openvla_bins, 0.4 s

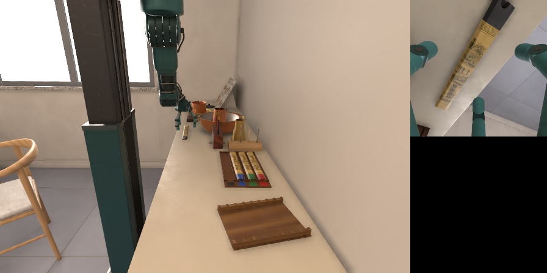R -131 -68 1320, -1 94 34, -100 0 -4, 103, tips 0 -64 153, 50 29 153, -50 29 153. Base. Camera 460, 1 -94 -35

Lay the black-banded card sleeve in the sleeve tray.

128 132 130 129 127 129 123 128 136 127 118 122 122 138 122 122 128 128 128
